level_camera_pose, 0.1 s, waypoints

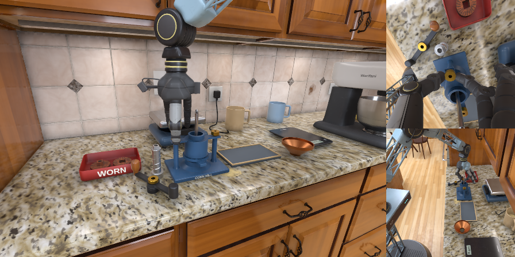R -45 193 527, 0 100 0, -2 0 100, 19, tips 0 -23 175, 30 105 172, 0 19 177, -30 105 171. Camera 1234, 0 31 95, 100 -2 0
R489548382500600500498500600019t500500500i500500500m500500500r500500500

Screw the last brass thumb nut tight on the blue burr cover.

R488548382499600500498500600005t500526488i500494503m500462479r500495503
